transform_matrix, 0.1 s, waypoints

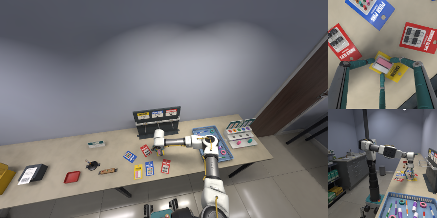R 547 -55 15, -1 0 -100, 99 15 -1, 54, tips 0 -33 199, 29 17 200, -30 17 200. Base. Camera 67 -19 1100, 69 -11 -72, -15 -99 0
matrix: -0.147 0.989 -0.006 0.547 0.989 0.147 -0.003 -0.055 -0.002 -0.006 -1.000 0.015; gripper: 0.054; thumb: 0.000 -0.033 0.199; index: 0.029 0.017 0.200; middle: -0.030 0.017 0.200
base: 0.000 0.000 0.000

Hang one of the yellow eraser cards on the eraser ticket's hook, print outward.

matrix: -0.146 0.989 -0.005 0.547 0.989 0.146 -0.003 -0.055 -0.002 -0.006 -1.000 0.016; gripper: 0.038; thumb: 0.000 -0.030 0.199; index: 0.026 0.015 0.200; middle: -0.027 0.015 0.200
